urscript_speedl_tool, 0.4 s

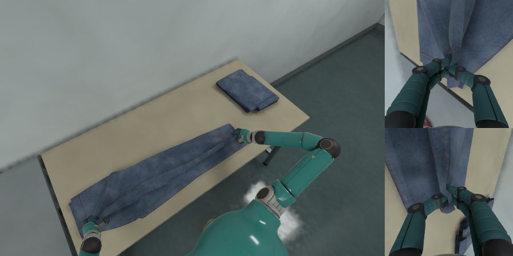R 292 1127 703, -37 77 52, -44 -64 63, 0, tips 0 -9 145, 12 5 147, -12 5 147. L -441 1129 209, -37 77 52, 51 64 -58, 0, tips 0 7 143, 12 -3 146, -12 -3 146. Base. Camera 1195, 2 83 56, 100 -3 0

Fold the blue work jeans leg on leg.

speedl(in_tool([-0.001, -0.018, -0.003, -0.02, 0.01, 0.01]), a=5) # right
rq_move(255) # right
set_thumb([0.000, 0.000, 0.000]) # right
set_index([0.000, 0.000, 0.000]) # right
set_middle([0.000, 0.000, 0.000]) # right
speedl(in_tool([0.000, 0.015, 0.000, 0.00, 0.02, 0.01]), a=5) # left
rq_move(255) # left
set_thumb([0.000, 0.000, 0.000]) # left
set_index([0.000, 0.000, 0.000]) # left
set_middle([0.000, 0.000, 0.000]) # left
set_base([0.000, 0.000, 0.000])
